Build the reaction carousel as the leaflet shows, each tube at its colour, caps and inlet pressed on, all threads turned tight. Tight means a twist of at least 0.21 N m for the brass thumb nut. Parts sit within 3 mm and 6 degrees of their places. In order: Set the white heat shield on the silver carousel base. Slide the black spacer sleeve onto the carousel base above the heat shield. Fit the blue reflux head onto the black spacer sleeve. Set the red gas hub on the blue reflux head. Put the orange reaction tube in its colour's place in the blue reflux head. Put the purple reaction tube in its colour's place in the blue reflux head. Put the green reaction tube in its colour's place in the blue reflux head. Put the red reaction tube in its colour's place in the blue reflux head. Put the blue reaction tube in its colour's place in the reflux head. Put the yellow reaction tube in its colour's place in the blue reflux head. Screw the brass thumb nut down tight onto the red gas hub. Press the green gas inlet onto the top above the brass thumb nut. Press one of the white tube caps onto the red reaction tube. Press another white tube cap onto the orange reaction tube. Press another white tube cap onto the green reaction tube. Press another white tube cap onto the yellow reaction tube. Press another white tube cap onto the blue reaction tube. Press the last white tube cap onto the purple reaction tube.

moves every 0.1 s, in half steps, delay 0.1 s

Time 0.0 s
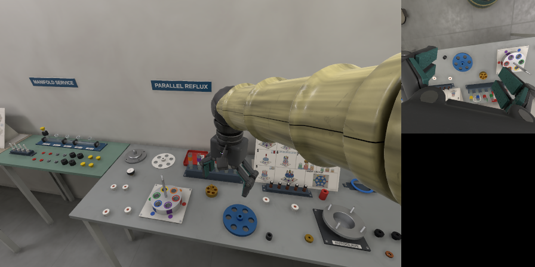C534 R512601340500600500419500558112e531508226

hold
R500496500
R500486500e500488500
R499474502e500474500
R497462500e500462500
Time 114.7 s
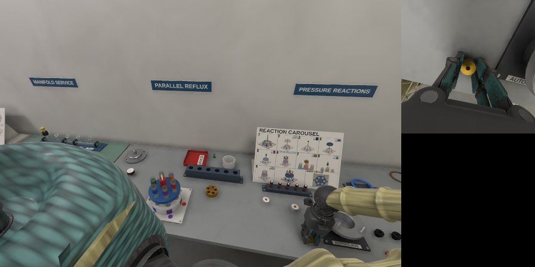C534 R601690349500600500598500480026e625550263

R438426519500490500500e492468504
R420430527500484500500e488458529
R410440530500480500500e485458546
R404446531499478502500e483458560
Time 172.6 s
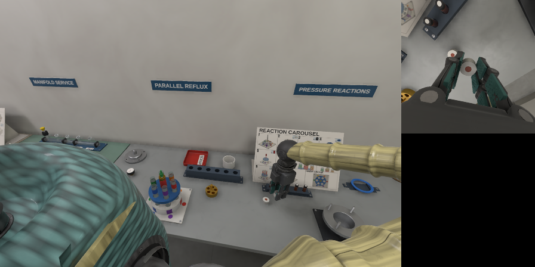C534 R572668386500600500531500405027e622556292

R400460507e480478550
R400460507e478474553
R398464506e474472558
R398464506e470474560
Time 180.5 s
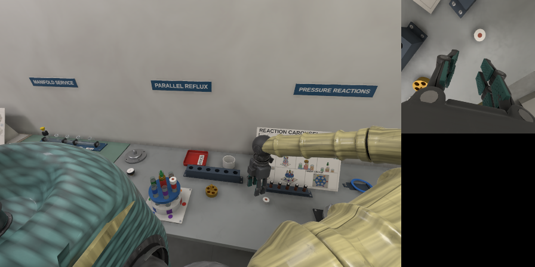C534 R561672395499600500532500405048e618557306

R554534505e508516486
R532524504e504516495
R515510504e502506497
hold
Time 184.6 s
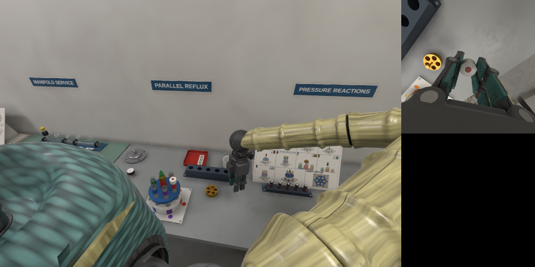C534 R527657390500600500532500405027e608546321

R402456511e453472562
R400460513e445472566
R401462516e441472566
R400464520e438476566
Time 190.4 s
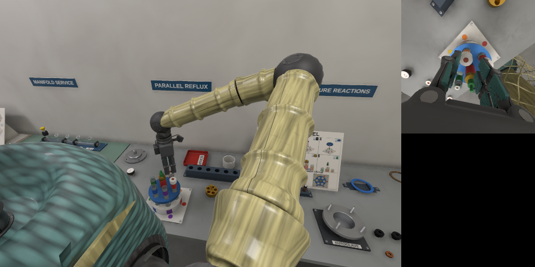C534 R456641403500600500531500405038e560535365

R475436424500502500510e499456482
R465458424e486462492
R458476433e473472502
R463492450497500500500e474486508
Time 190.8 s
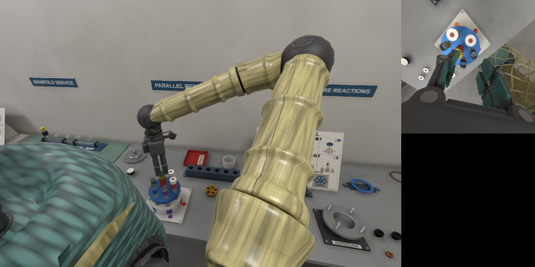C534 R449630387500600501530501405048e558526363

R472502467e477496510
R486504485
hold
hold
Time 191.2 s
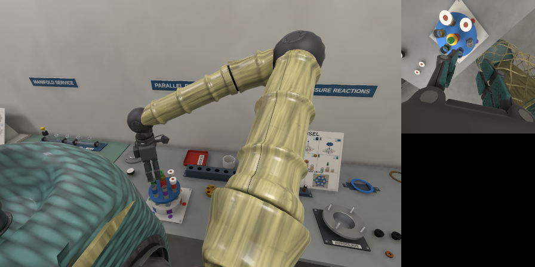C534 R446631383500600500530500405048e555526364

hold
B500500505
B500500517
B500500535
R494502501 B500500550
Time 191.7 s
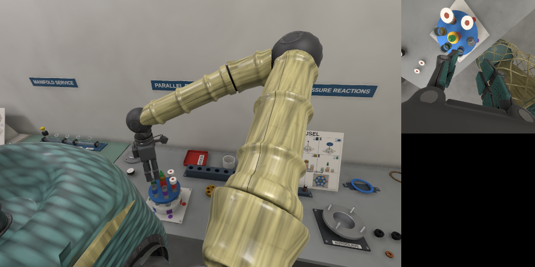C534 R442631383500600500534500406048e549526370

B500500560
B500500564
B500500560
B500500550
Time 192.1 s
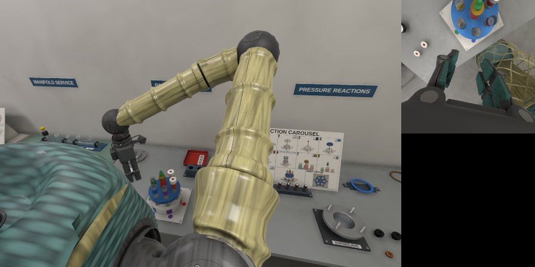C534 R419631382500600500550500413048e527526388

B500500536
B501500518
R503498500
R504498501
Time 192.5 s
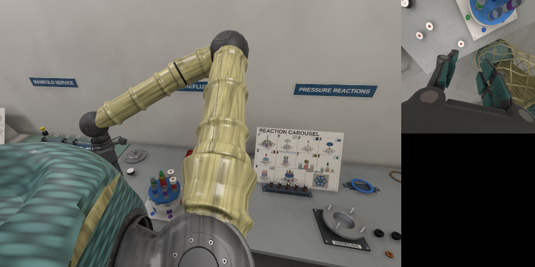C534 R408631379500600500557500418048e518526394

hold
hold
hold
hold
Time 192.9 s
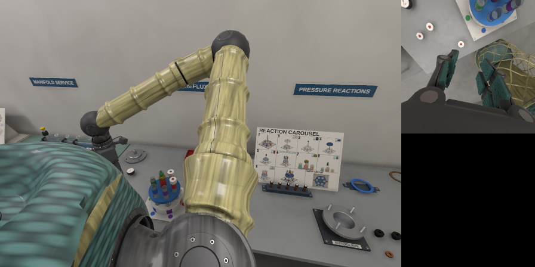C534 R409631380500600500557500418048e519526394

hold
R499520502
R496544505
R494570508e480542520
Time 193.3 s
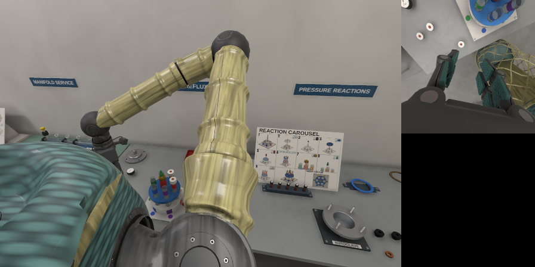C534 R409632380500600500557500418048e518526394

R493588512500502500500e475556524
R493598512e472560524
R490600513500502500500e468562523
R490598513e467560520
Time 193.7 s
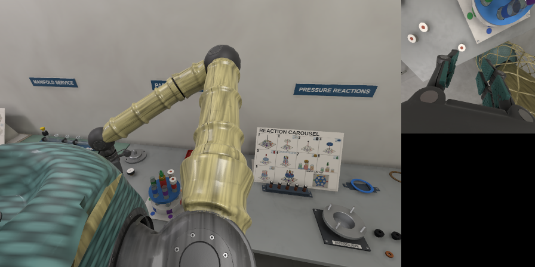C534 R407653383500600499556499417048e511541400

R490596513502502501500e471564518
R492586514502502501500e476558515
R493574512502502501500e474548511
R494552508e482536507
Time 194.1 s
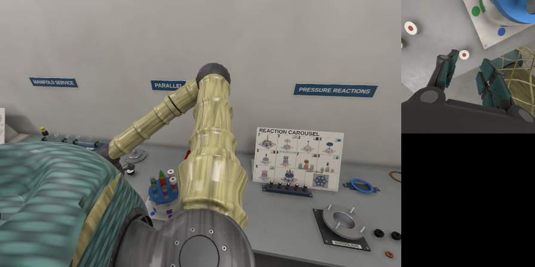C534 R405673386500600499555499417048e505553403

R494534505e489526504
R499516502
R500506500
R500500500
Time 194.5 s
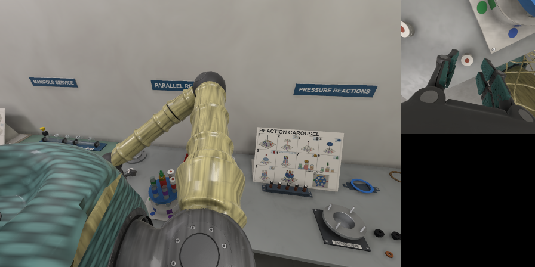C534 R405679387500600500555500416048e504556404

hold
R500502500
R497522498
R492540497
R492546497e484534505
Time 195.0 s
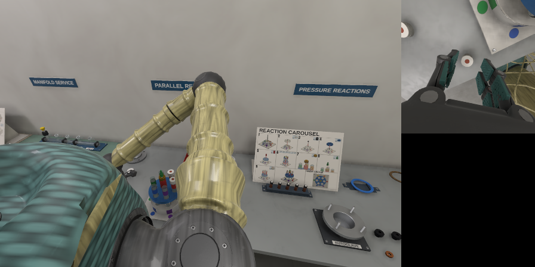C534 R404683386500600500555500416048e502559405

R494540498e489534504
R498538499e488530503
R500532500e493524502
R500520500
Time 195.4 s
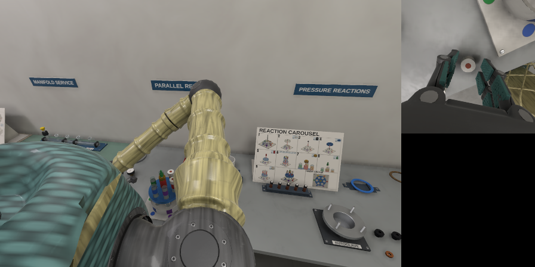C534 R403691386500600500555500416048e500565405

hold
R500498500
R500500497500500500467
hold
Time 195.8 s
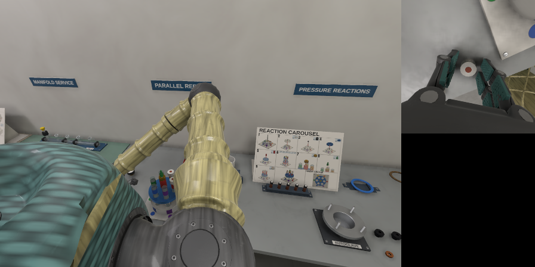C534 R403693386500600500555500416047e500566405

R500500500
hold
hold
hold
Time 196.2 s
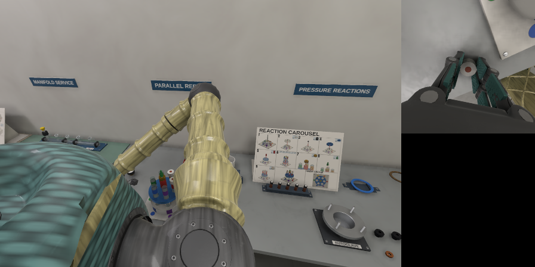C534 R403693386500600500555500416028e500566405

R500474500
R503446502500502500500e511462496
R515420506500508500500e533444492
R529406512500512500500e550436487
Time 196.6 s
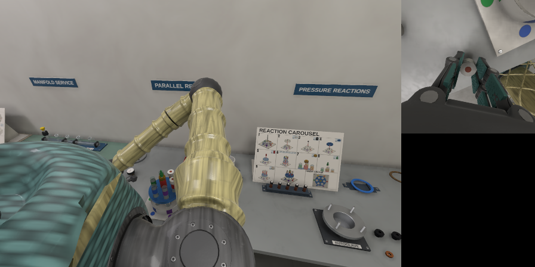C534 R405683387500600500553500415027e503558405

R540398517500514500500e566430482
R546398519498514499500e571434478
R549400522498514499500e572434474
R552404524498514499500e573434470
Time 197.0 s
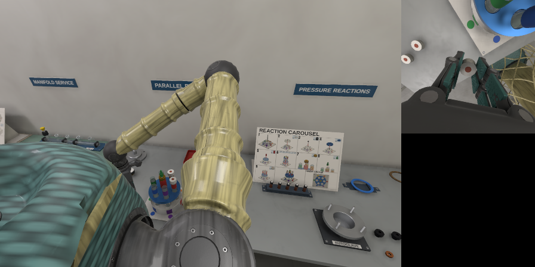C534 R414661391499600500544501410027e518544400

R560410527498516499500e581442466
R566418529498514499500e585454464
R572436531498512499500e583464462
R570456530500510500500e574476465
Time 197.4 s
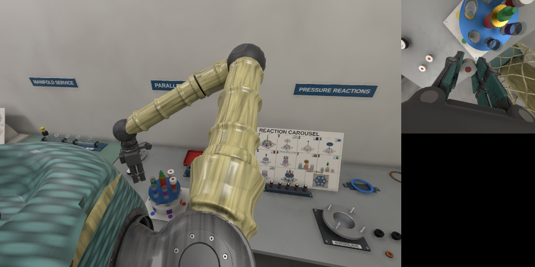C534 R428644397499600500534500406027e536533392

R556480525501508498500e556490475
R538496516
R518504509
hold
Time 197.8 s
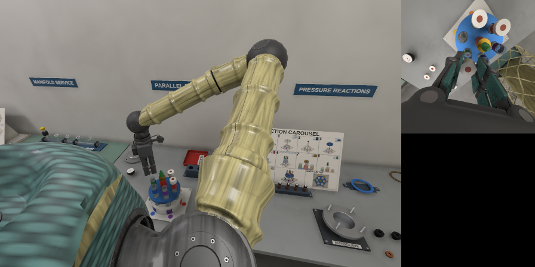C534 R437641400500600500531500405027e545532388

hold
hold
R497520500
R496542499
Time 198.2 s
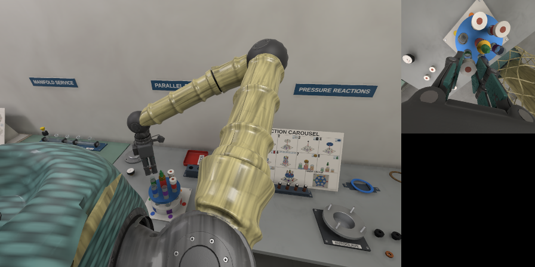C534 R437643400500600500531500405027e544532388

R496548499e488532516
R497542500
R500536497
R500530497
